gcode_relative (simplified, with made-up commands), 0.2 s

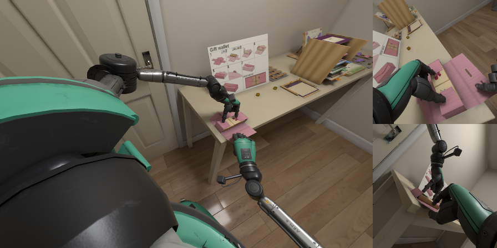R 458 150 21, 62 50 -60, 41 45 79, 6, tips 15 31 124, 16 62 125, 6 44 75, -9 40 66, -22 39 60. L 552 232 41, -11 -16 -98, -94 35 5, 45, tips 16 -5 127, 15 -87 128, 6 -44 66, -10 -41 59, -21 -41 53. Base. Head 45 45. Camera 101 57 514, 43 50 -75, 70 -71 -7

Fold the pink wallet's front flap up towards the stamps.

T1 G91 G1 X0.7 Y0.8 Z6.8 A0.0 B0.0 C0.0 S6.3
T2 G91 G1 X0.0 Y0.0 Z0.0 A0.0 B0.0 C0.0 S47.0
T2 M100 (thumb) 0.0 2.0 -0.5
T2 M100 (index) 0.0 -2.0 -0.3
T2 M100 (middle) 0.0 0.0 -1.5
T2 M100 (ring) 0.0 -1.0 -1.1
T2 M100 (little) -0.1 -0.5 -1.1
